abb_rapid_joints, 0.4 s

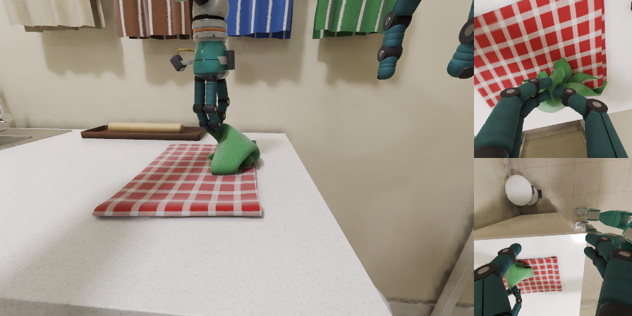R joints 89 53 -48 102 97 -111 -110, 434 -149 1097, 1 0 -100, -100 1 -1, 100, tips 0 -59 145, 12 58 147, -12 58 147. L joints 98 31 -71 51 -90 91 26, 609 92 999, 5 -2 -100, 97 -25 6, 1, tips 0 9 143, 12 -9 145, -12 -10 145. Torso joints 482. Base. Head 6 20. Camera 201 9 1077, 93 9 -34, 10 -100 0
T_ROB_R: MoveAbsJ [89.1,53.4,-48.1,102.3,97.5,-111.2,-110.2], vmax, fine, tool0;
T_ROB_R: g_MoveTo 99.9;
T_ROB_R: Set_thumb [0.0,-59.2,145.5];
T_ROB_R: Set_index [11.5,57.7,146.5];
T_ROB_R: Set_middle [-11.5,57.8,146.5];
T_ROB_L: MoveAbsJ [97.5,30.8,-70.7,51.3,-90.5,90.6,26.0], vmax, fine, tool0;
T_ROB_L: g_MoveTo 1.2;
T_ROB_L: Set_thumb [0.0,9.1,142.9];
T_ROB_L: Set_index [11.5,-9.0,144.9];
T_ROB_L: Set_middle [-11.5,-9.5,145.1];
Set_torso [481.7];
Set_base [0.0,0.0,0.0];
Set_head [5.6,20.2];

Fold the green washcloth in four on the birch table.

T_ROB_R: g_MoveTo 100.4;
T_ROB_R: Set_thumb [0.0,-58.5,145.8];
T_ROB_R: Set_index [11.5,57.5,146.5];
T_ROB_R: Set_middle [-11.5,57.9,146.5];
T_ROB_L: MoveAbsJ [100.8,33.6,-69.4,56.1,-89.8,92.5,30.7], vmax, fine, tool0;
T_ROB_L: g_MoveTo 0.0;
T_ROB_L: Set_thumb [0.0,-0.2,138.6];
T_ROB_L: Set_index [11.5,-1.3,141.8];
T_ROB_L: Set_middle [-11.5,-2.2,142.2];
Set_base [-0.1,0.0,0.0];
